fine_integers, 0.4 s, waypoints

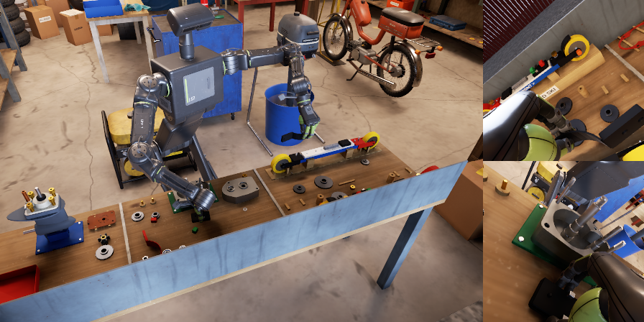R 440 -271 16, 0 0 -100, -88 48 0, 37, tips 15 19 124, 24 71 126, 6 71 125, -9 41 58, -21 41 53. L 520 262 223, 0 -1 -100, -97 26 0, 0, tips 15 -42 124, 24 -53 126, 6 -54 125, -10 -43 56, -22 -41 51. Base. Camera 1255 -774 1089, -57 52 -64, 66 75 1
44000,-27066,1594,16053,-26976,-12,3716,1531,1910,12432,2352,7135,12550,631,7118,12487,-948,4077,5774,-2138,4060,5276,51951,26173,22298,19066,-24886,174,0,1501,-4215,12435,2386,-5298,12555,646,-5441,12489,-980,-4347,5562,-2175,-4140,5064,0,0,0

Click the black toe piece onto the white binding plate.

43982,-26923,6657,15583,-27232,-3,2259,1655,4008,12006,2247,6082,12335,596,6143,12188,-1049,4167,5598,-2122,4110,5179,46978,24197,22288,20807,-23426,155,0,1788,-5908,11776,2132,-4358,12171,528,-4696,12104,-995,-4285,5575,-2139,-4142,5066,0,-3,1
